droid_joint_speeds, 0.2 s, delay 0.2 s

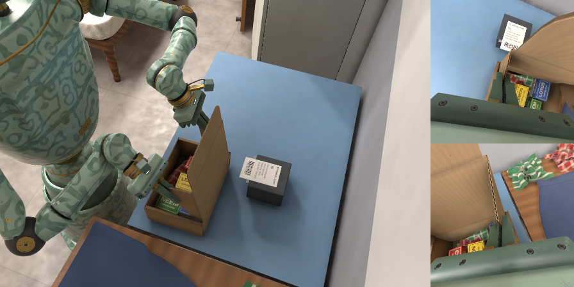R joints 35 25 -57 121 23 -110 101, 503 -120 167, 83 -9 -56, -11 -99 0, 3. L joints 71 28 -74 114 79 -121 124, 511 98 205, 54 5 -84, 12 -99 2, 3. Torso joints 347. Base. Camera 751 -496 1063, -20 53 -83, 94 35 0

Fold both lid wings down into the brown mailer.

[-0.10, 0.12, -0.27, -0.02, -0.65, 0.29, 0.22, 0.96, -0.16, 0.07, -0.15, 0.26, -0.50, -0.02, 0.19, 0.96, 0.000, 0.000, 0.000, 0.00]
